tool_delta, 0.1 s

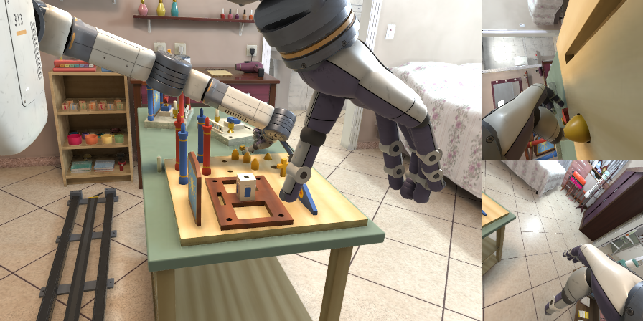R 109 152 325, 0 100 0, 97 0 26, 96, tips 15 -12 123, 21 106 124, 4 106 125, -13 107 122, -28 104 102. L 54 426 1148, -66 63 41, -52 0 -85, 30, tips 15 -15 125, 15 -78 126, 7 -44 74, -10 -40 66, -21 -39 59. Base. Camera 439, 2 38 93, 100 -5 0

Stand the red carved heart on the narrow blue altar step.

R500500500 L501502500505500502492t500494500i500504500m500500500r500500500l500500499 B500500500
